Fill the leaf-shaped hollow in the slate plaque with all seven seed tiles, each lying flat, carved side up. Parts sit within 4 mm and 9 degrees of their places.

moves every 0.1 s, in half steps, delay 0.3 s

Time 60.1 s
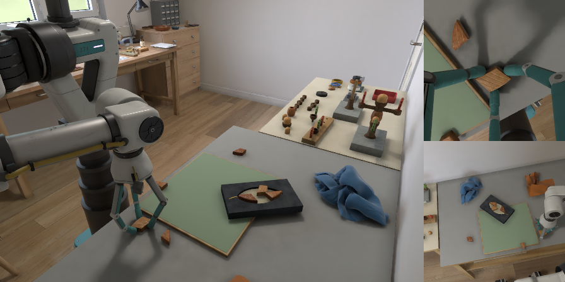C530 R457624370500600500401500514033t500478700i519511700m479513700e399541305

hold
R500486503
R500474503500498500500
R507462504500488500500
R520458506501472499500
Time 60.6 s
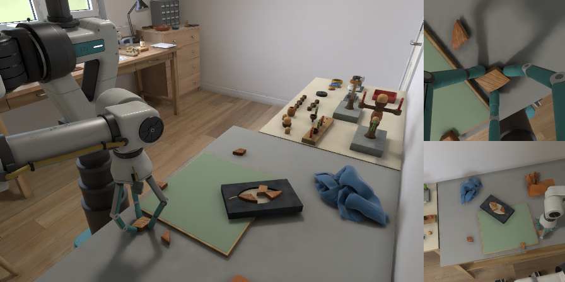C530 R457624370500600500401500514032t500478700i518511699m479512700e399541305

R547456511503450497500
R570456515506432497500
R589460520507420496500
R596468521506414494500
R596476521506412492500e561492516
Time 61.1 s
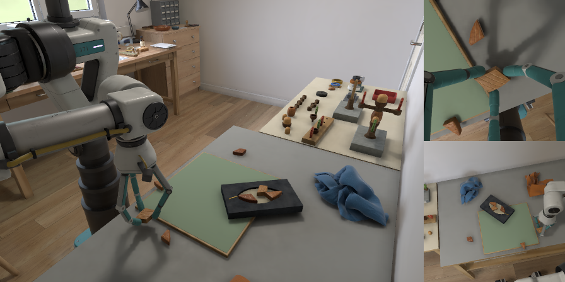C530 R462617371500600501400500496033t500478700i518511699m479512700e401539305

R594482520506412492500
R592486520506412489500
R592490520506412489500
R592492520504412487500
R592492520504412487500
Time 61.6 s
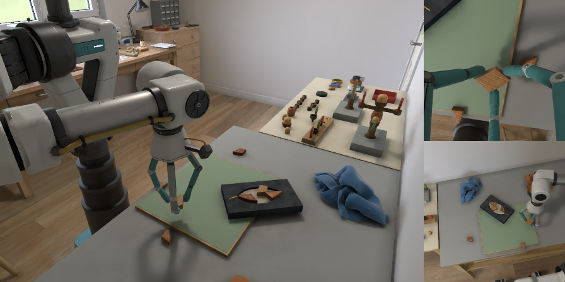C530 R481611375502600507420505440033t500478700i518511699m479512700e415537309

R592494520503412486500
R592494520504412485500
R594496520504412485500
R594498520503412483500
R596502521502412482500
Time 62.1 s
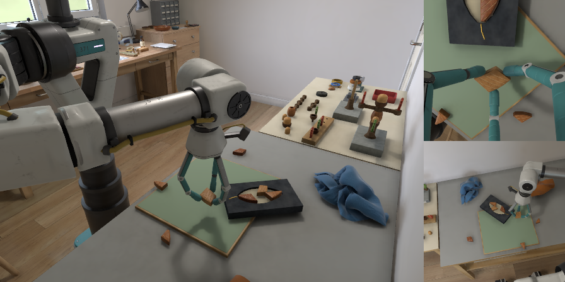C530 R500610379504599512471513405033t500478700i518511699m479512700e427538314

R597502523502412482500e559510540
R596502521502418482500e557508542
R589504520502426482500
R570504515502442484500
R551504512500458489500
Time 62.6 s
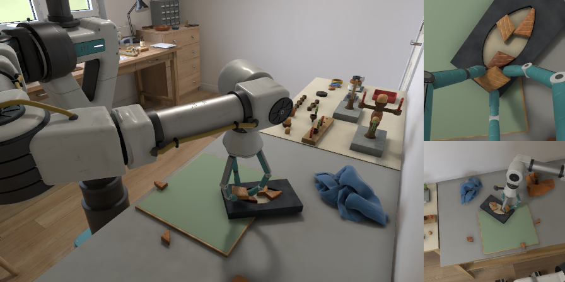C530 R520610383505598518533515407033t500478700i518511699m479512700e440541322

R530502508499476493500
hold
hold
hold
hold
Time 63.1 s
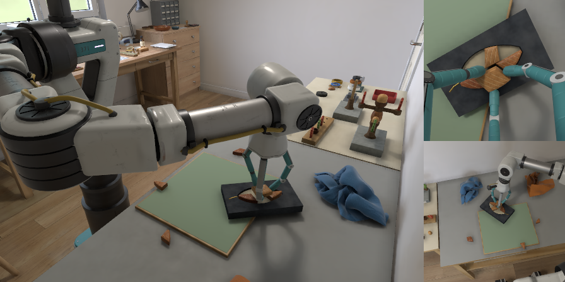C530 R533611386507598521563512424033t500478700i518511699m479512700e449543329

R496500501501500499500
R494504500503500500500
R494510500
R499514501
R500516503
R501514504
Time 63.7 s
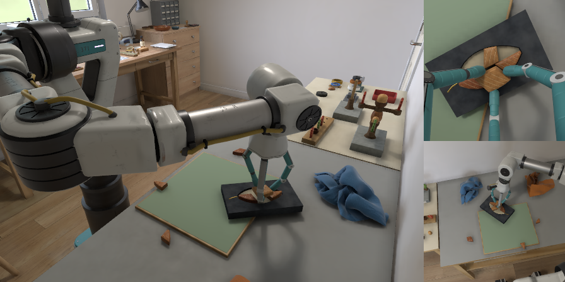C530 R533612385507597521564512424033t500478700i518511699m479512700e448543328

R500510503
hold
R497504503
hold
hold
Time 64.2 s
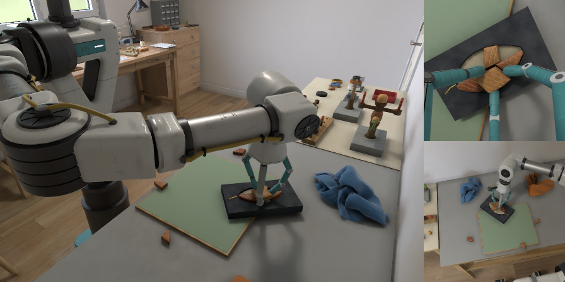C530 R533615385507597522564512424032t500478700i519511699m479512699e448545328

R500498503
hold
hold
Rt500501500i499500500m501498500
Rt500501500i500501500m501500500
Rt500499500i501501500m499501500
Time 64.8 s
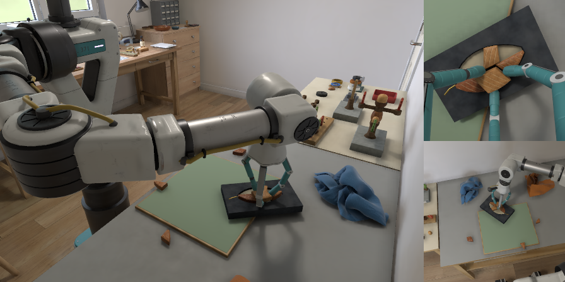C530 R533616385507597522564512424032t500478700i518511699m479512700e448545328

Rt500498500i502501500m499501500
Ri502501500m498501500
Rt500498500
hold
hold
Rm498500500
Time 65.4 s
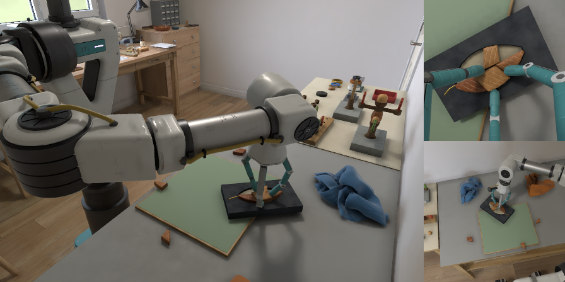C530 R533616385507597522564512424036t500476700i520512699m478513700e448545329

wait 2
R497480503
R496466504m499501500
R483460508499504501500i501500500m501500500
R462470515497510503500m502499500
R430480523496518507500m503498500
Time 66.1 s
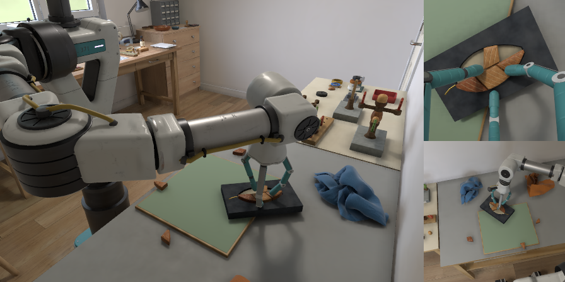C530 R532615385507597522564512424038t500475700i520512699m476514700e448545328

R399488531494526508500
R381492538491530511500
R372496541490534510500
R372498541489536511500
R373500542490536510500
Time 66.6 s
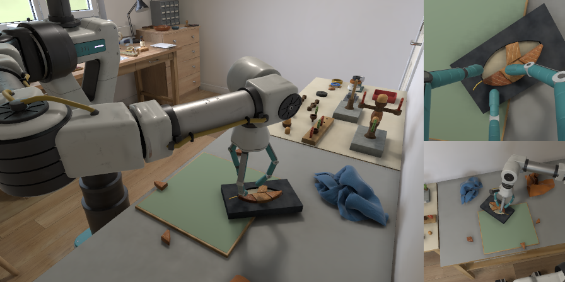C530 R521610389506598519555512418037t500475700i521512700m478512700e444541325

R373504542490538510500e475484483
R372508541489538508500
R372510541489538508500
R375514541489536508500
R383520538490532507500
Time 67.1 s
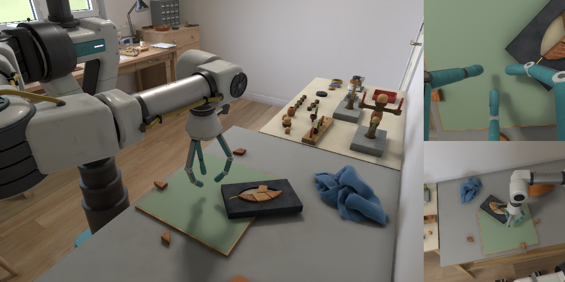C530 R494610396504599510532508406037t500475700i521512700m479512700e437539320

R396522534490530507500
R419524528493522504500
R445522520496516504500
R469514511
R486506505499504501500
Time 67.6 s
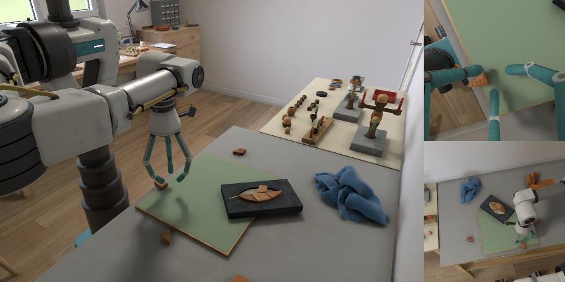C530 R470614403501600502509502400037t500475700i521512700m479512700e437538319

hold
hold
hold
R500506503t500504499i498499500m503499500
R500514503i497498499m503498499
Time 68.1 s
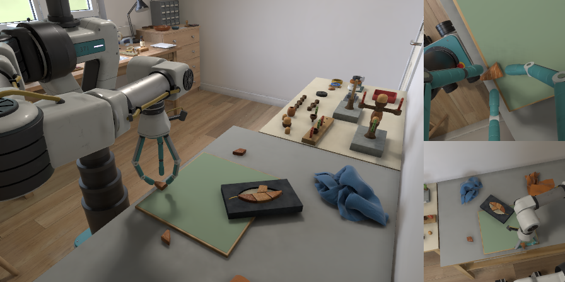C530 R465616404500600500503500400037t500475700i521512700m479512700e438539320

R500520503
R500522503i499499500m501499500
R500520503t500501500i499499500m502499500
R500516503t500500501i500500501m500500501
hold
Rt500499500
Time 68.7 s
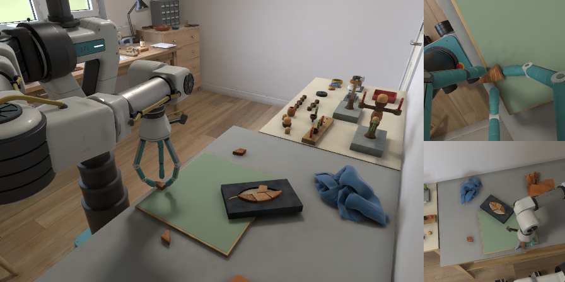C530 R465619404500600500503500400030t500479699i519511699m481511699e438541320

hold
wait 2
Rt500503500i497499500m503498500
Rt500505500i495497500m505497500
hold
Rt500505500i495497500m505497500
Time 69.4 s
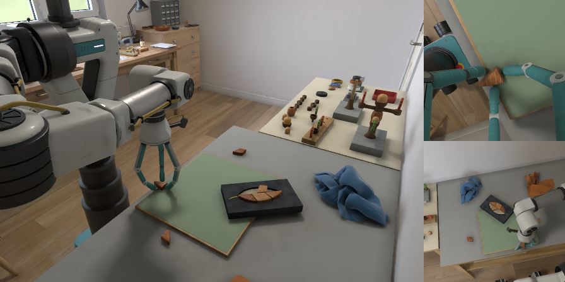C530 R465622404500600500503500400030t500478699i519511700m482511700e438542320

Rt500505500i495497500m505497500
Rt500501500i499500500m501500500
Rt500501499i497498498m503498498
hold
Rt500502499
Ri497499499
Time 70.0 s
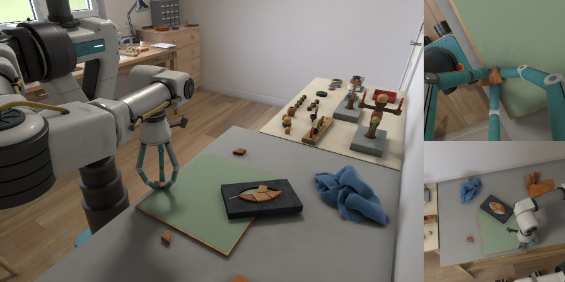C530 R465621404500600500503500400019t500484700i514508700m487508700e438542320

hold
hold
R500488503i498499500
R500476503499502501500e499480496
R507468502499512501500
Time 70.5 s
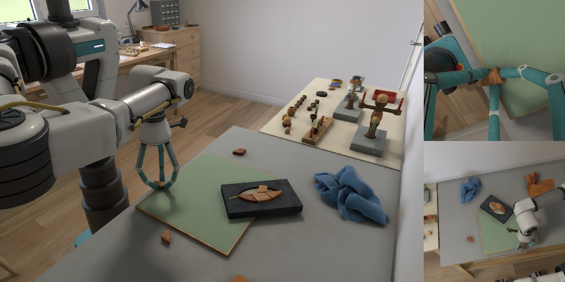C530 R465622404500600500503500400018t500484699i513507699m487507699e438542320

R518466502497526503500
R541466499494546503500
R562468495491564503500
R575472494491576503500
R581478494490582501500
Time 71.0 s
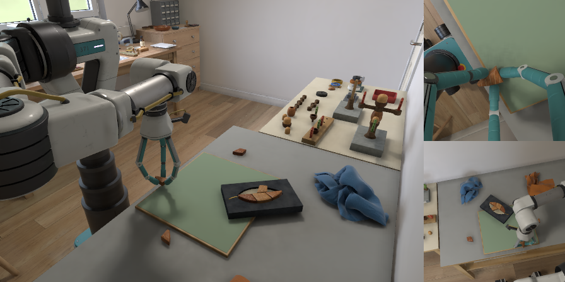C530 R466617404499600499495499400018t500484699i513508700m487507699e439539321

R581482494489584500500
R581486494489584500500
R581488494487584498500
R578492494486584497500e536484532
R578492494486584497500
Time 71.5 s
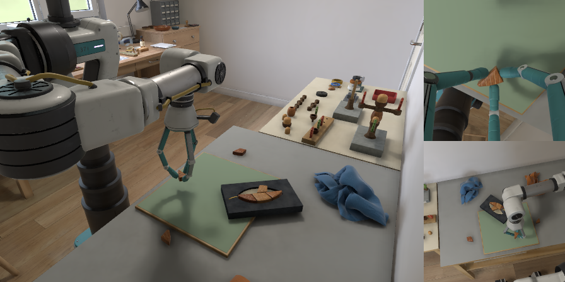C530 R482612402495600494444493417018t500484699i513508700m487507699e446536326

R575494494485582496500
R576494495485582496500
R575496494483582494500
R576496493483582491500
R578498494483582491500
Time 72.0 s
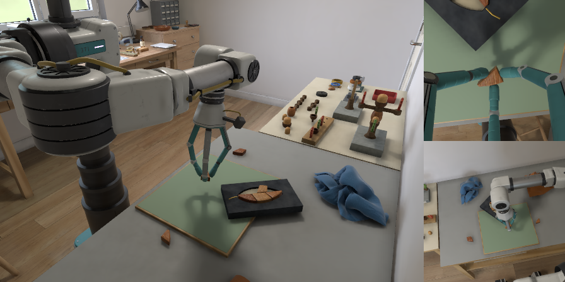C530 R498611400491599489408488464018t500484699i513508700m487507699e454534334

R578498494482582490500i497498499m502499500
R578498494482582490500
R578498494480582488500
R578500494480582488500
R581502494479582487500
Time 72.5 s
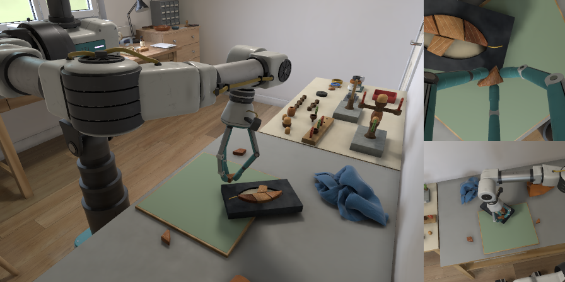C530 R513610398488598483403492523018t500484699i513507700m487507700e462532343

R582502493479580487500
R581504494479574487500
R572504494480568486500
R558504497483552488500
R541502496489538491500
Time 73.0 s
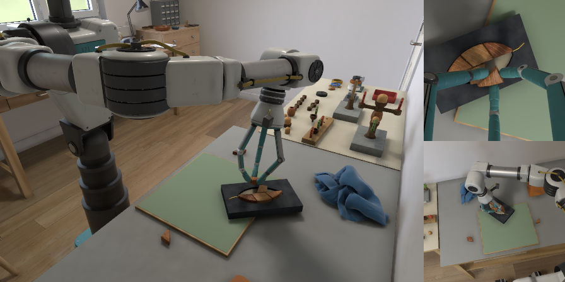C530 R530611396483596478432505573018t500484699i513507700m486507700e470532356

R524500499
R511500500497510497500
hold
R500498503499500499500
hold
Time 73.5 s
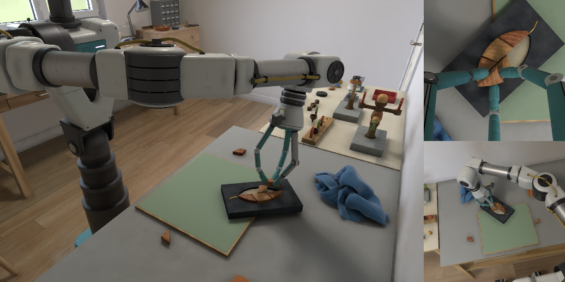C530 R540612394481595475458515589018t500484699i513507700m486507700e476533368

hold
hold
R500502503501500499500
R503506503503502500500m503498499
R501510504
R500514503
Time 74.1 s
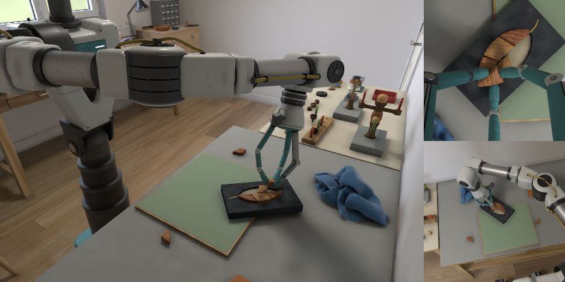C530 R540612394482595474458516589018t500484699i513507700m487507700e476533369

R499514501
R499512499
hold
hold
R499502501
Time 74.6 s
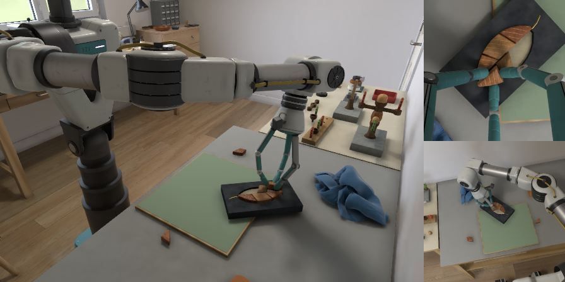C530 R541614395482595476459515590018t500484699i513507700m487507700e476535369

hold
hold
hold
Rt500501500i498499499m502498499
R500500503i499500500m501499500
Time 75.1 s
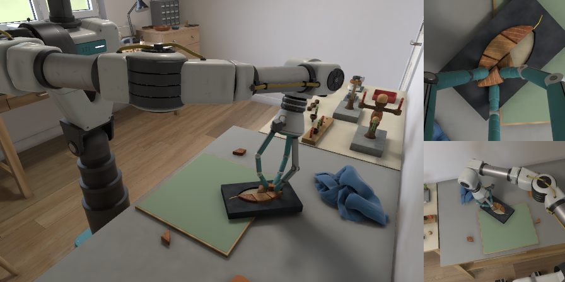C530 R541616394482595476459515590018t500484699i513507700m487507700e476535369

Rt500499500i501500500m499500500
Rt500499500i501501500m499501500
Rt500498500i502501500m498501500
Rm498501500
hold
R497498503t500501500i502502501
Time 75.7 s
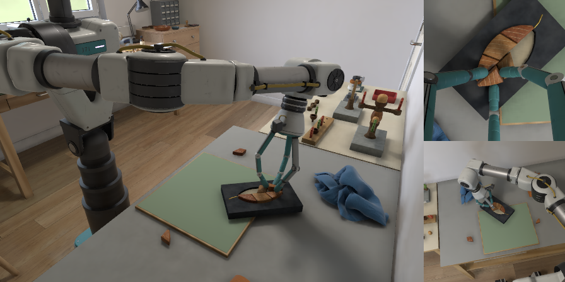C530 R541616394482595476459515590020t500482699i514507699m486508700e476535369

hold
hold
hold
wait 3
Ri501501500
R499496501t500498500i502502500m499501500
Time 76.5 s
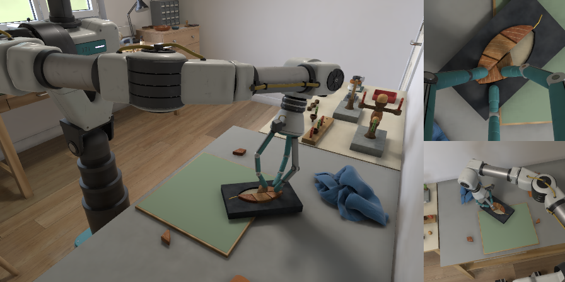C530 R540616394482595476459515590023t500482699i516509700m484509700e476535369

R499482501t500492500i509506500m493504500
R499466504501498501500
R497464511503488503500i504503500
R493472521507474504500
R488482537513454507500i498499500
R487488549517436512500m500500499
R484490558518424513500
R482494562520420512500
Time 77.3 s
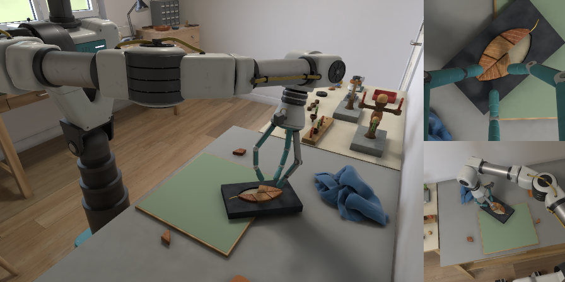C530 R540611396482595476454513588040t500474700i524514700m477513700e476533369

R484496561520418512500
R484496558520418512500
R484498558520416512500
R484498558518416510500
R482500556517416509500
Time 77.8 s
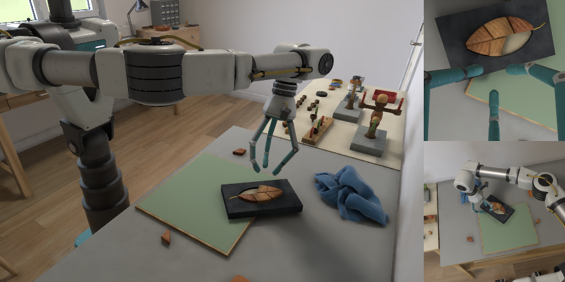C530 R537610406485597480417499555039t500474700i522513700m477513699e476532368

R484500555517416509500
R484500555517416506500
R484502555517416506500
R484502555515414504500
R485504554514414506500
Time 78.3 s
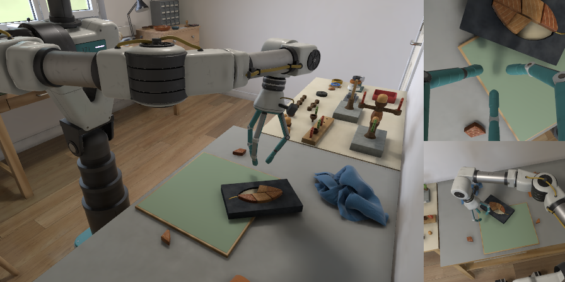C530 R535610418489598485401488498039t500474700i522513700m477513699e476533370

R485504554513414504500
R485504554513416504500
R484506555513414502500
R482508556513414502500
R482510556511414500500
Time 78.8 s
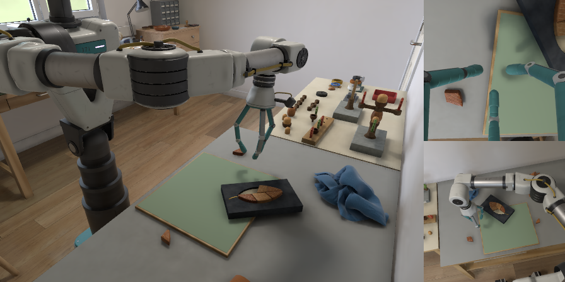C530 R532611429492599490421488440039t500474700i522513700m477513699e477534371

R484512555511414500500
R485514556510414499500
R485518556510416499500
R485522554509420497500
R487526546507428496500
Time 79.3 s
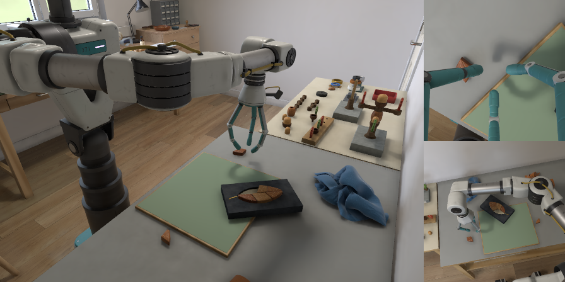C530 R529613440496600495470494405039t500474700i522513700m477513699e477536374

R490524532506442497500
R491520522504458499500
R496512513501476499500
hold
hold
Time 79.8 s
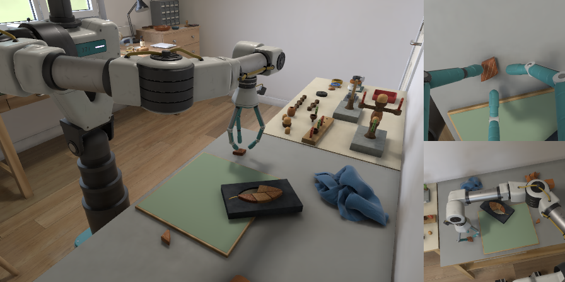C530 R526617450500600499523499403039t500474700i522513700m477513699e478540377

R499498501
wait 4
R499498499
hold
hold
hold
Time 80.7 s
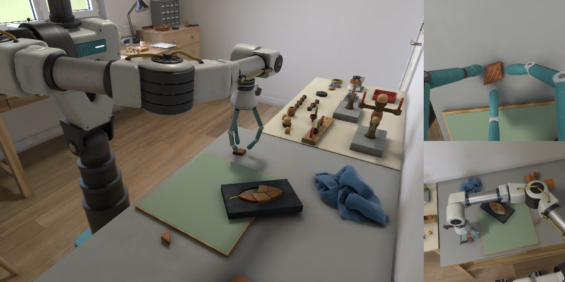C530 R526619452500600500533500406039t500474700i522513700m477513699e478541377

hold
R497506503
R496512501
R494520503
R496522501
R499522501
R499516501
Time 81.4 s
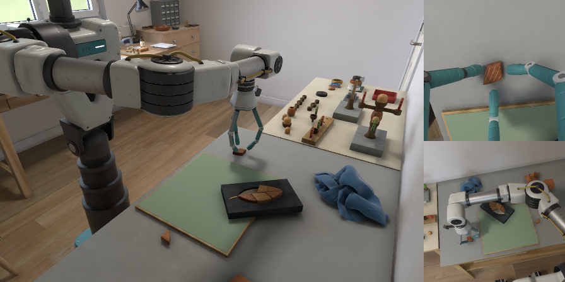C530 R526620452500600500533500406039t500474700i522513700m477513699e478541377

hold
R499502501
R499500501
hold
hold
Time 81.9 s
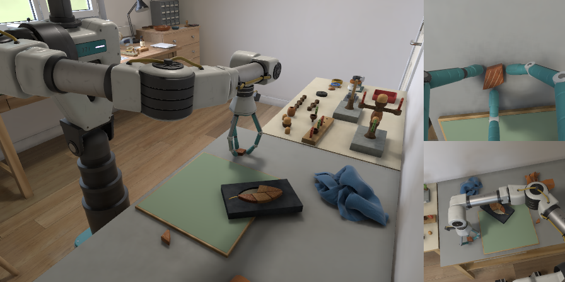C530 R526624452500600500533500406039t500474700i522513700m477513699e478543377

hold
Rt500505500i495497499m504498500
hold
Rt500505500i495497500
Rt500505500i496497500m504498500
Rt500505500
Rt500500499i500499500m504498501
Rt500503499i497498499m502499499
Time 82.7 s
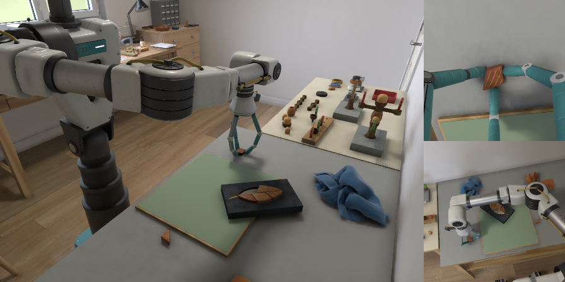C530 R526624452500600500533500406029t500479700i518511700m481511699e478543377

hold
Ri496498499
hold
Ri497497499
hold
hold
